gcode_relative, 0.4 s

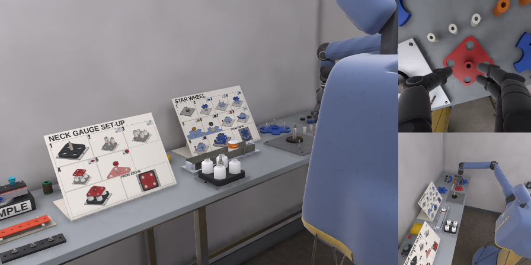R 787 -650 67, 0 1 -100, -31 -95 0, 53, tips 0 -38 177, 15 37 178, -15 37 178. Base. Camera -526 883 629, 82 -49 -29, -52 -85 -6

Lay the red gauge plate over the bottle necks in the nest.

G91 G1 X-0.3 Y-7.6 Z-22.8 A0.0 B0.1 C1.0 S43.7
M100 (thumb) 0.0 5.1 0.0
M100 (index) 0.0 -5.5 0.1
M100 (middle) 0.0 -5.5 0.1
